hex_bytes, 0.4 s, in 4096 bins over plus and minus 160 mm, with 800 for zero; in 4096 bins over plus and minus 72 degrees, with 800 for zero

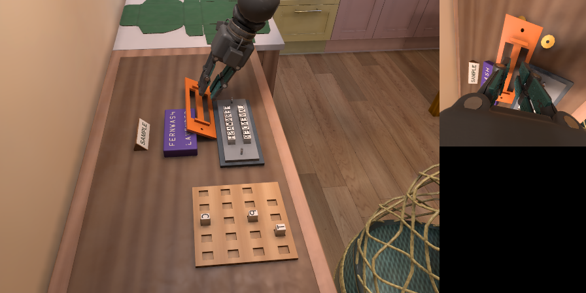R -21 481 701, -45 89 -4, 89 45 8, 20. Camera 555, 1 70 71, 100 -1 0

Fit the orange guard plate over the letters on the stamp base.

8277F186D8137FC802D1B
